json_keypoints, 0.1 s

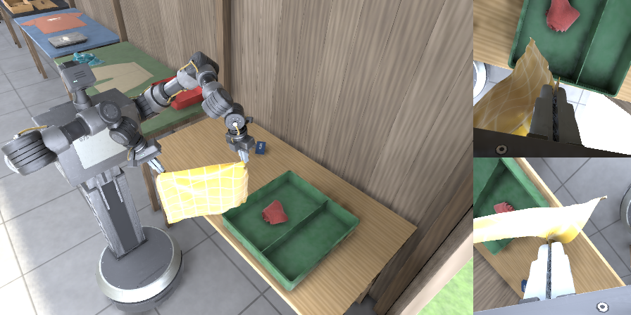R 429 82 462, 23 35 -91, -49 -76 -42, 2. L 606 355 460, 11 17 -98, 99 3 11, 2. Base. Camera 1223 -295 1252, -54 53 -66, 69 72 1
{"right": {"points": [401.2, 39.6, 570.4, 434.3, 90.4, 466.3, 423.7, 73.9, 457.1]}, "left": {"points": [592.7, 334.2, 577.3, 616.6, 355.0, 461.0, 594.4, 354.4, 458.5]}, "base": [0.0, 0.0, 0.000]}

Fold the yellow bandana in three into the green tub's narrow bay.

{"right": {"points": [401.5, 39.2, 570.6, 434.1, 89.5, 466.2, 424.3, 74.3, 457.7]}, "left": {"points": [593.0, 333.8, 577.6, 616.0, 354.6, 461.2, 595.5, 354.1, 458.9]}, "base": [54.0, -0.2, -0.006]}
